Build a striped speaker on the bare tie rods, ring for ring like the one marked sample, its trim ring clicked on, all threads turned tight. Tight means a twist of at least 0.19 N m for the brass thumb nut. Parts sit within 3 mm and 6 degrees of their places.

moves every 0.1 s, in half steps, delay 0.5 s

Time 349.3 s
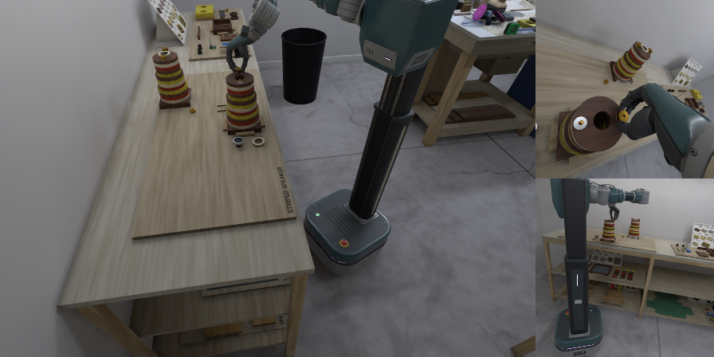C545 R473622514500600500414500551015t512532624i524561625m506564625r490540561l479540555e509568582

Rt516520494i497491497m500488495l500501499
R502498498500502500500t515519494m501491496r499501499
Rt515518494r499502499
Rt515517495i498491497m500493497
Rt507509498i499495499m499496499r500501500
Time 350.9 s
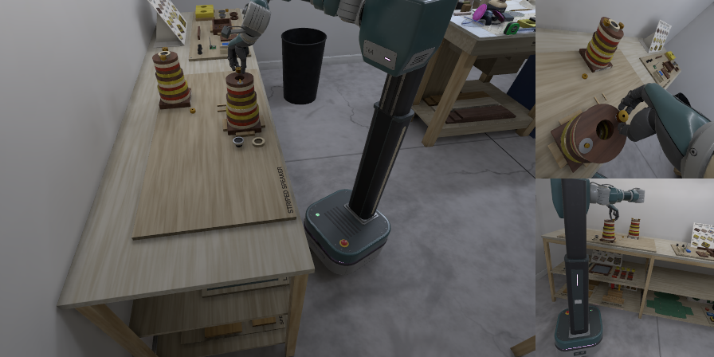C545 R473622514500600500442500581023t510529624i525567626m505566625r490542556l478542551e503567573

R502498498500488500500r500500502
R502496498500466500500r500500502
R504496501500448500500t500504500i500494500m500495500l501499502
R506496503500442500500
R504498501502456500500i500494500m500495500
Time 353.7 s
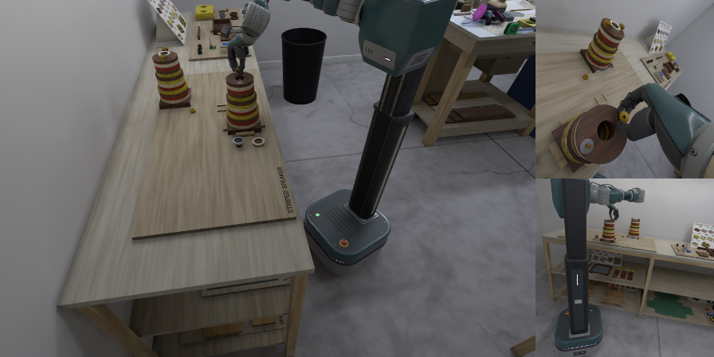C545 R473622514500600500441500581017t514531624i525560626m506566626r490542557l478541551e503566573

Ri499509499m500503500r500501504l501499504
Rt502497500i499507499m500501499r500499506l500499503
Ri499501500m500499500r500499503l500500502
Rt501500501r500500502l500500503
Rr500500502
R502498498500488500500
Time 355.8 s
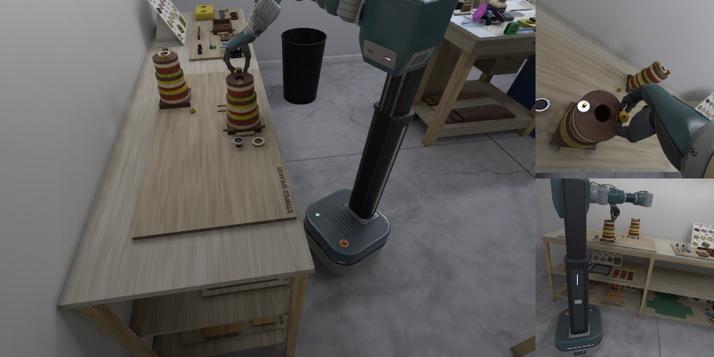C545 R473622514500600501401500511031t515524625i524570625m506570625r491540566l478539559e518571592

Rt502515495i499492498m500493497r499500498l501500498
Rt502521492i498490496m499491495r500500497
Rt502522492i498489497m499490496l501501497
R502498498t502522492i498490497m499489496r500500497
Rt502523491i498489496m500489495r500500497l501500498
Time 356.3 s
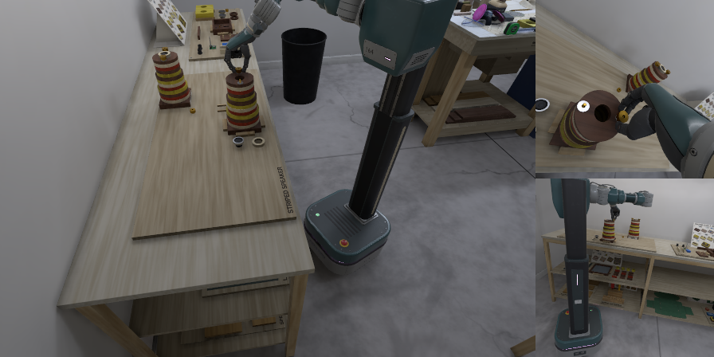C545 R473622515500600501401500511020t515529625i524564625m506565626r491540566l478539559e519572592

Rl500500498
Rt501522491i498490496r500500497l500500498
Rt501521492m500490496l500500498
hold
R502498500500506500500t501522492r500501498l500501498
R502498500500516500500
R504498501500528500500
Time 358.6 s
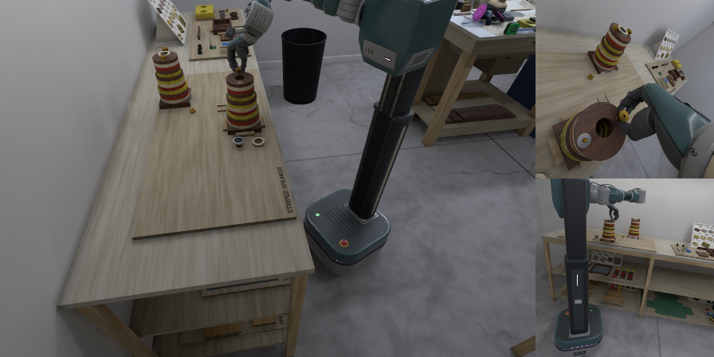C545 R473623514500600500433500574014t508533623i525561625m506564625r490543556l478542551e504567575

Rt500498499i500501499m500503500
Rt500498500i500501500m500503501
Rt503491501i500508500m500508501r500498504l500498502
Rt505491501i498509500m500506500l500499502
Rt505493501i498506500m500503500r500498507l501498505
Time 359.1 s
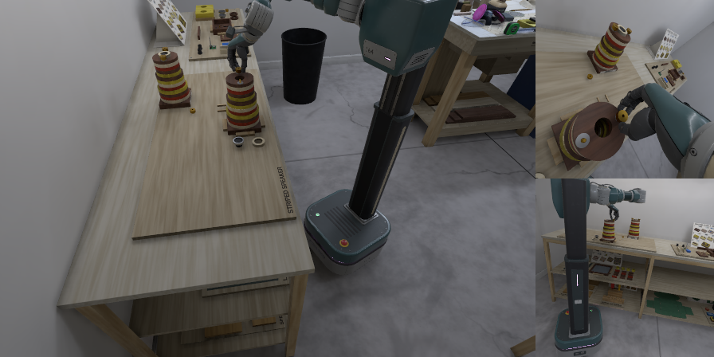C545 R473622515500600500433500574018t508531623i525564626m506565625r490543556l478542551e504567575

Rt504497501r500500504l500500504
Rr500500504l500499503
Rt502500500r500500502l500500502
R500482500t501500500r500500502
R493452503r500500502l501500502
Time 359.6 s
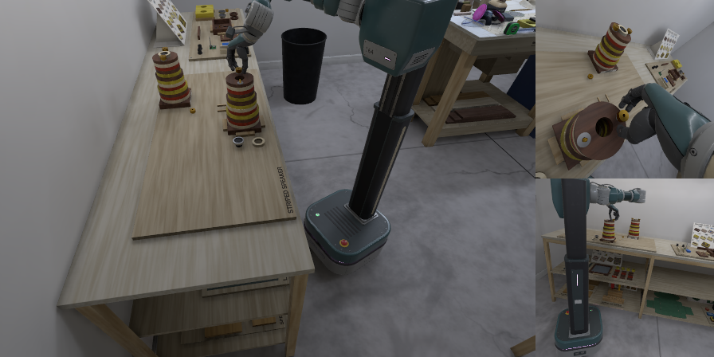C545 R473622514500600500433500574034t511523624i525572625m506573625r490541559l478541553e504567575

R471440508500488500500t500499500m500501500
R433450518500464500500r500499501
R403476528502448500500r500499501l500499501
R390504532502440502500
R393536529500436502500
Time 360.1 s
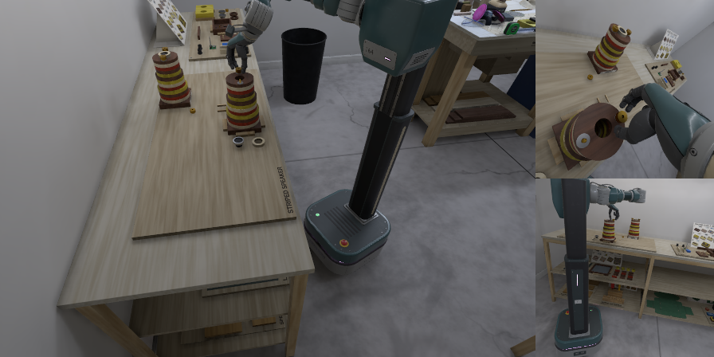C545 R473620514500600500433500574036t515521624i524572625m506572625r490541564l478540558e504567575

R401564526500432502500e526520530
R416584522500432502500e521518523
R428598520500434502500e510518512
R435606517500436502500e500518500
R439610517498438502500
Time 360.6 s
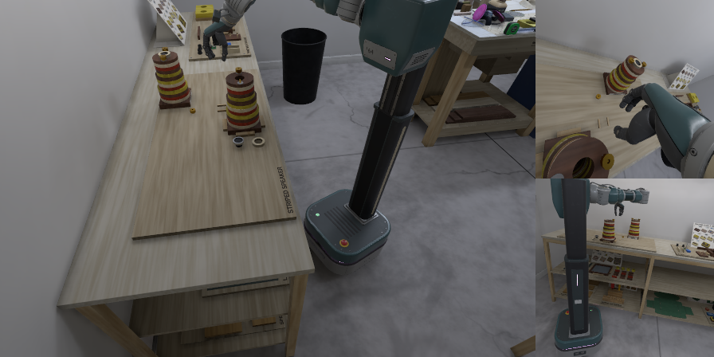C545 R451614520501600500410500544037t515521624i524572625m506573625r490540566l478539559e510567582

R445602514498442502500
R456588512498450502500
R462578511498456502500
R471570508498470502500
R483564504499484504500
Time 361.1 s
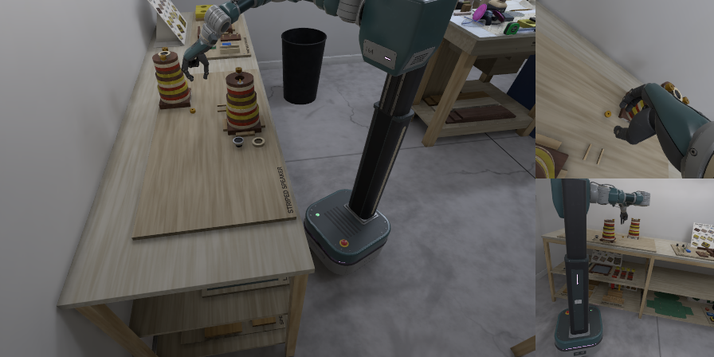C545 R430637526501600501401501486037t515521624i524572625m506573625r490540566l478539560e512571586

R496544499
R502518498
hold
hold
R504498499
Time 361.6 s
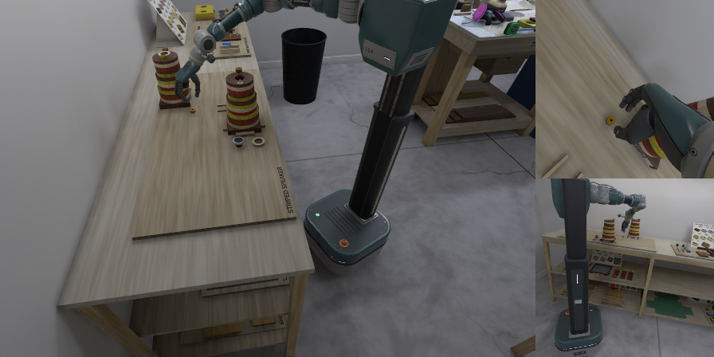C545 R418659529501600500413501450037t515521624i524572625m506573625r490540566l478539560e506577578

hold
R504504499
R506518499
R506532499
R506534499e490512484
R505528497t500504500i500497500m500496500
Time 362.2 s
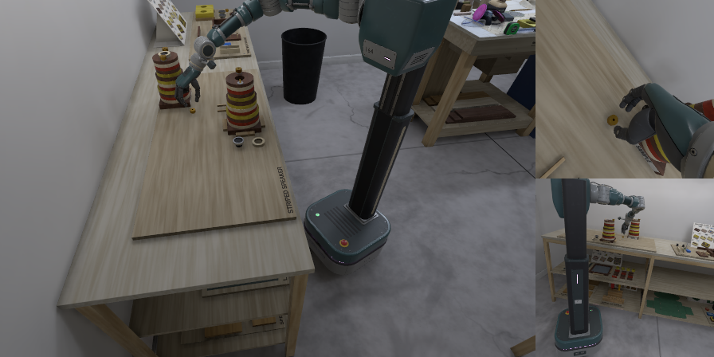C545 R417663530499600500414500449037t515521624i524572625m506573625r490540566l478539560e505580576

R504522499500500500500t500510500i500491500m500490500
R504520499t501506499i500498500m500497499
Rt501500500i500499500m500499500
R504502499t500502500i500497500m500497500
R504498499500500500500m500496500
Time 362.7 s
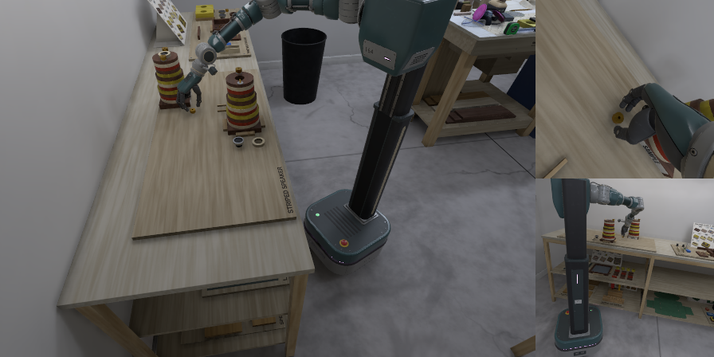C545 R418670530499600500414500449037t515521624i524572625m506573625r490540566l478539560e504582574

Ri500495500m500495500
Rt500504499m500498499
Rt502518495i499492498m500492497r500500498l501501498
Rt503530488i498486495m500486494r500500497
Rt503530488i498485494m500486494l501501497
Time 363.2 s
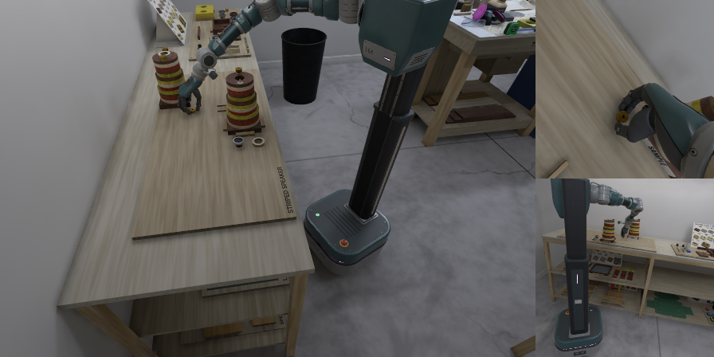C545 R418674530500600500414500449024t515527624i524566625m506566625r490540566l478539560e503584572

R506496499t503527489r500500497
Rt502523492i497486496m499487495r500500497l500500498
R506496499t502520493i497489497m499489496r500500497l500500498
Rt502517494i498491497m499491496r500500497l500500498
Rt501514496i499493498m500493498r500500497l500501498
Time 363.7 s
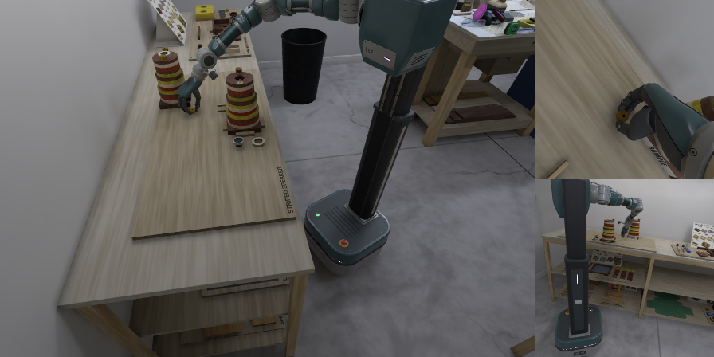C545 R418674530500600500414500449016t515532624i524563625m506563625r490540564l479540558e503584572

R504496499t501509497i499495498m500495498l500501498
R504472499t500507499i499496499m500496499r500501497l500501498
R507438497t501506499l500501498
R515416492500482500500t501509498i499495499m500495498
R526412486500458500500r499501499l500501499
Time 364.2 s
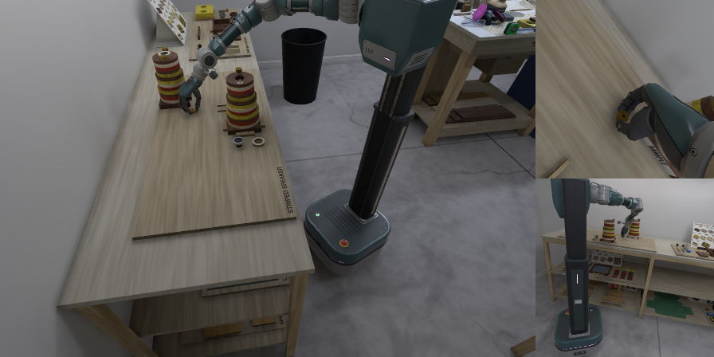C545 R418673530500600500414500449016t515531624i524563625m506562625r490540560l479540554e503584572

R535414479500438500500t500508498i499496499m500497499
R542418474500424500500t500507498r499502499e503490507
R547422472500416500500t500506498i500497499r500501500
R545422470498414500500r500501501l501499501
R547422472498414498500
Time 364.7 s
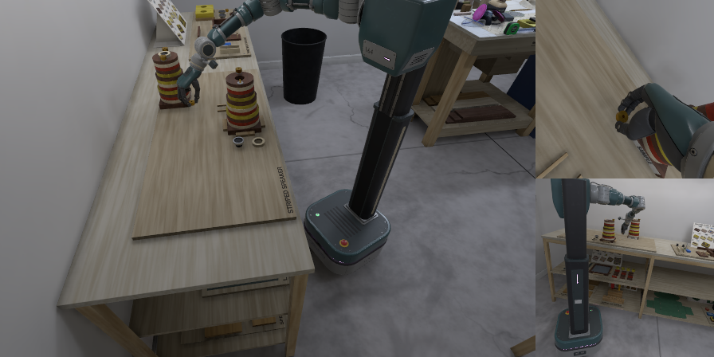C545 R419661529500600500419500442018t515530624i524563626m506562625r490541557l478542551e505580576

R547422470500414498500t501509498i499496499m500496498
R547424472500414498500t501512497i499494498m500495498e470484455
R547424470500414498500t501513497m500494498r500500499l500500499e465478446
R547428470500416498500i499493498e466478442
R551436469500416498500l500501499e468482443
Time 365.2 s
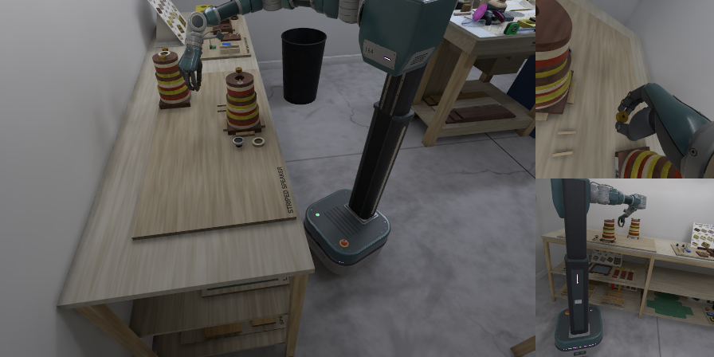C545 R430641523499600500475500403018t515530624i524563625m506563625r490542557l478542552e507577579

R555444468502416498500t501511497i498494499r500501499e474480446
R558450466502414498500t501509498i499495499m500495498
R564460461502414498500t500508498i499496499m500496498
R569470458500414498500t500506499m500497499
R575482454500416498500t500505499i499497499r500499501l500499501e485490463
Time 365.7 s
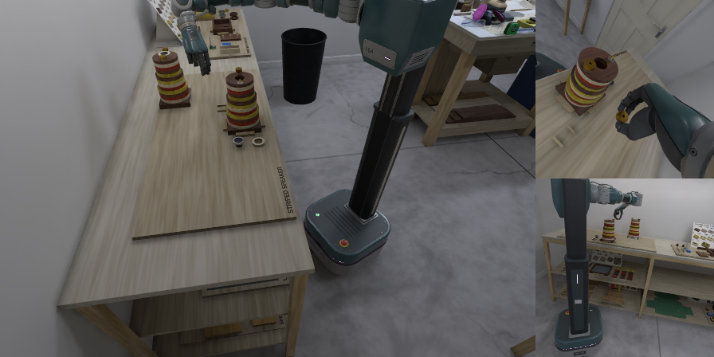C545 R441622515499600499549500413017t515530624i524562625m506562625r490542557l478541551e500573569

R578492453502416498500t500504499i499498499m500498499r500499502l501499502e489470464
R575500454502416498500t500504499r500499503l501499503e491456462
R567502459502418498500t500503499m500499499r500499503l501499503e494452459
R553510467500438498500t500505498m500498499r500499503e497462467
R542522476500464500500t501509498i500496499m500496499r500500501e497476477
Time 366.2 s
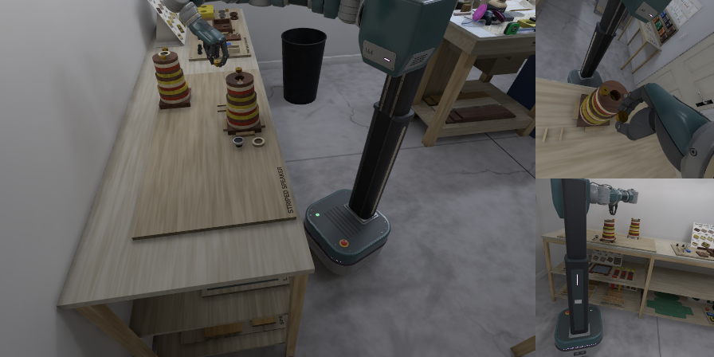C545 R457612506500600499596500472018t515530625i524562626m506562625r490543556l478542551e495569558

R526526488500484500500t501512497i499495499m500495499r500501498l500500499e498490488
R513522496t502517495i499492497m500492497l500500498
R504512499t501515496i499492498r500501497
Rt501512497i499493498m500493497l500501498
Rr499501498
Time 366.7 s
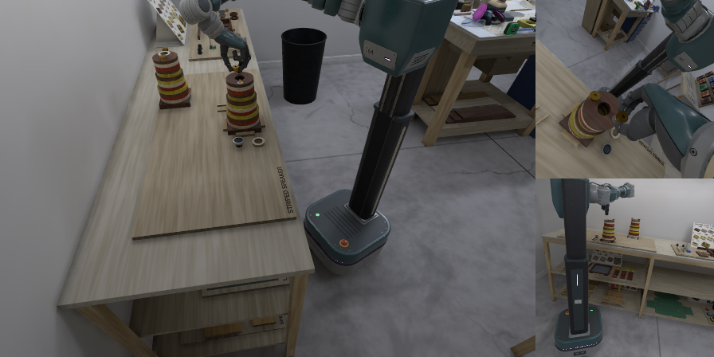C545 R473613495500600500593500537019t515529624i523563625m506563625r490541560l479540555e494559550

Rt501510497i499495498m500495498
Rt501509498i499496499l500501499
Rt501508498m500496499
hold
R502500500t500507498i499496499
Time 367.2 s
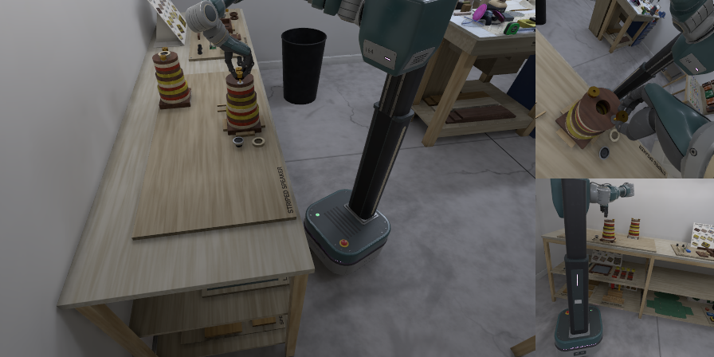C545 R475617495500600500591500541017t515530624i524562625m506562625r490543557l478541552e493558548

Rt500506498i499497499m500497498r500500501l501499501
Rr500499501
Rr500499502l501499502
Rt501510498i499495499m500495499
R502500498t501515496i499493498m500493498
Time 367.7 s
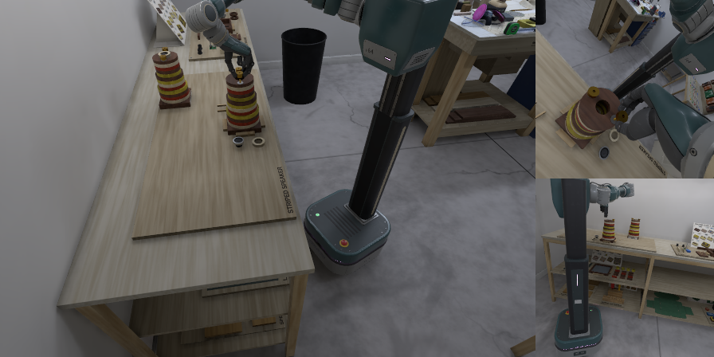C545 R475617494500600500591500541018t515530624i524563626m506563626r489543556l478542551e493558548

R502504500t501517495i499491497m500492497r500501499l500500499
R500508502t501515496i499492498r500501498l500501498
R502508500t501512497i499494498m499494497
R506506499t501511497
R508506497t501509497i499496498m500495498r500500499
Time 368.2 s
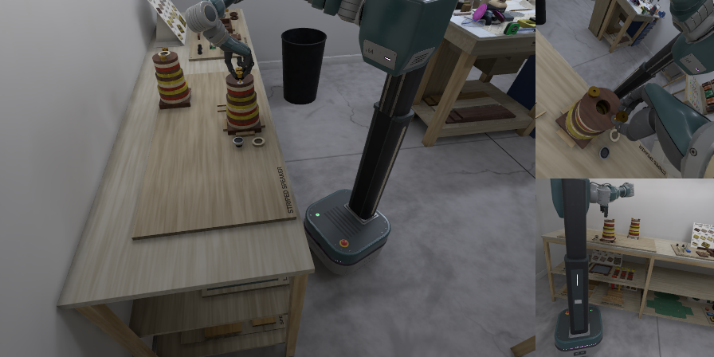C545 R475617495500600500591500541018t515530624i524563626m506562625r490542558l478541553e493558548

R507506497t501508498i499496499m500496499
R504506499t501509498
R502506500t501513497i499494499m500494498
Ri499493498
Rt500511497i499494498
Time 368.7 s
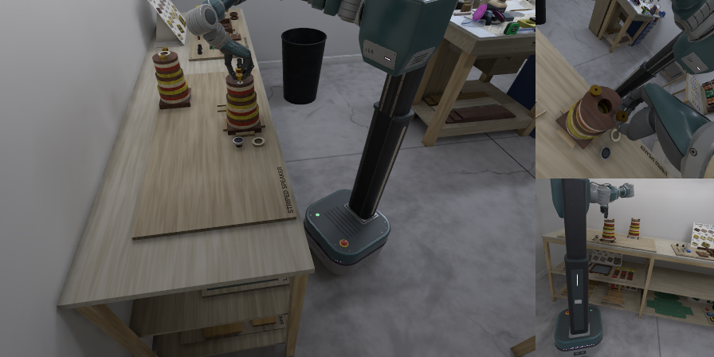C545 R475619495500600500591500541017t515530624i524562625m506562625r490543556l478542551e493559548

Rt500509498i499495499m500495498
Rt500507498i499497499m500496498
Rt500505498m500497498r500500501
R504502499t500504499i500498499m500497499r500499502l501499501
R504506499500508500500r500499503l501499502
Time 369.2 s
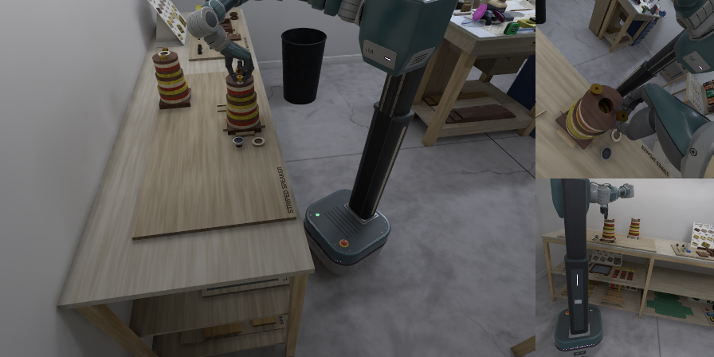C545 R475621495500600500591500541017t515530624i524563626m506562625r490543556l478542551e493560548

R502504498500530500500t501510498i499496499m500495499
R502500500500558500500t502515496i499493498m500493497r500501500e508502527
R502500500500588502500t502514496r500501498l500501499
R502500500498606502500t502512496i499494498
R502500502498614502500t501511497m499494498e534512586
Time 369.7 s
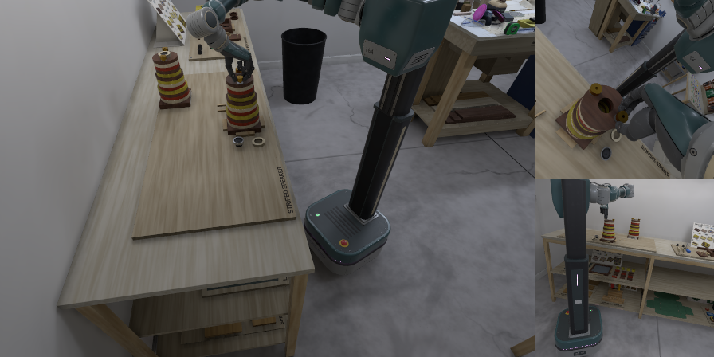C545 R475621495500600500591500541018t515529624i524563625m506563625r490542557l478541552e493560548

R502500502498616500500r500500499l500500499
R504500503498616502500t502512497m499493498e553512595
R504500503500616502500t502513496i498493498m500492497
R502498502500614502500
R502500502498610502500t502512497
